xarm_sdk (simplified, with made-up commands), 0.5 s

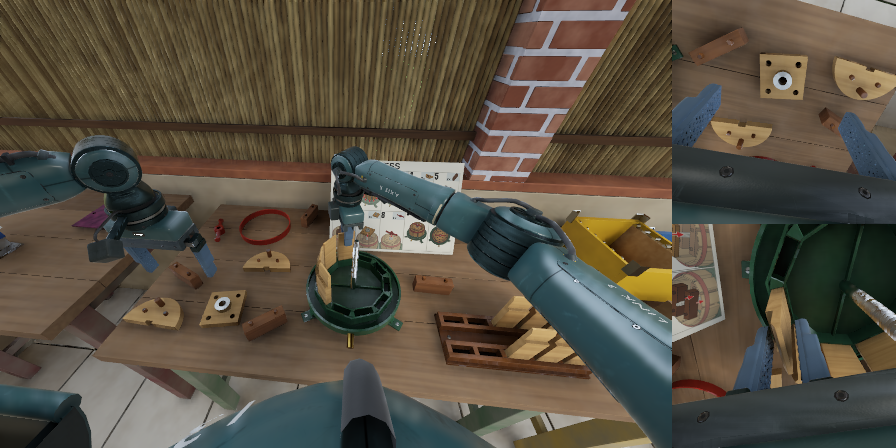R 549 21 161, 1 0 -100, -95 -30 -1, 22. L 359 329 235, 0 0 -100, 0 100 0, 110. Base. Camera 114 8 572, 76 7 -64, 9 -100 0
right.set_servo_cartesian([548.8, 20.7, 160.9, -179.3, -0.2, -72.4])
right.set_gripper_position(170)
left.set_servo_cartesian([358.6, 328.9, 235.5, -180.0, 0.0, -180.0])
left.set_gripper_position(850)
base.move(0.0, 0.0, 0.0)

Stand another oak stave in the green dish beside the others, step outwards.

right.set_servo_cartesian([542.9, 0.6, 208.9, -179.3, -0.2, -64.5])
